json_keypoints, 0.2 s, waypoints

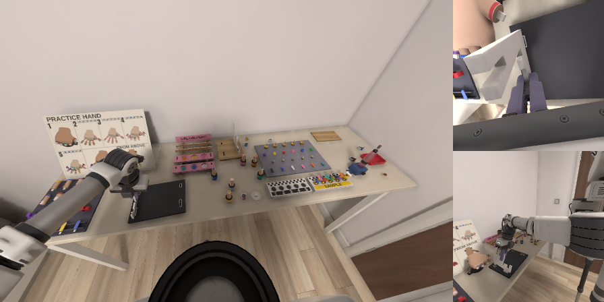R 607 290 80, 12 26 -96, 3 -97 -26, 6. Base. Head -10 45. Camera 250 -14 622, 70 -12 -71, -17 -98 0
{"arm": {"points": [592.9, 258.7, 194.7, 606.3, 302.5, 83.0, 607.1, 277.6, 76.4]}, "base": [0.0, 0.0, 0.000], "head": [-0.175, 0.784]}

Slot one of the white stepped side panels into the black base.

{"arm": {"points": [607.5, 260.7, 190.5, 610.5, 301.4, 77.2, 611.1, 282.0, 72.1]}, "base": [0.0, -0.2, 0.000]}
